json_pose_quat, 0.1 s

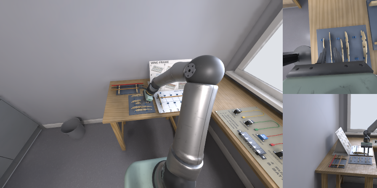R 513 75 918, 0 47 -88, 100 0 0, 24. Base. Camera 14 140 1500, 72 -9 -69, -12 -99 0
{"arm": {"position": [0.513, 0.075, 0.918], "rotation": [0.170, -0.688, -0.685, -0.172], "gripper": 0.024}, "base": [0.000, 0.000, 0.000]}

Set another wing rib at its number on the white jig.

{"arm": {"position": [0.514, 0.079, 0.906], "rotation": [0.171, -0.687, -0.685, -0.170]}}
